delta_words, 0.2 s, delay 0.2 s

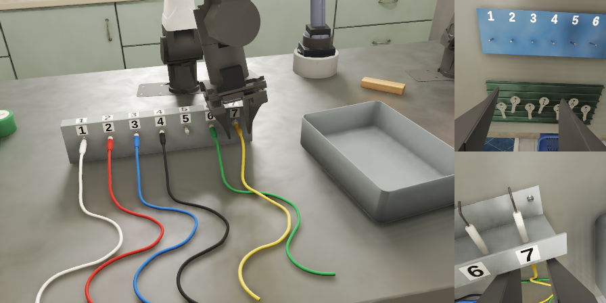R 8 336 604, 19 96 -19, 97 -16 18, 30. L 514 263 568, 1 100 -3, 100 -1 3, 75. Camera 1225, -1 53 85, 100 3 0

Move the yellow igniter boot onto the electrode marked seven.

R left 2 away 6 tipaway 1 open 4 L right 0
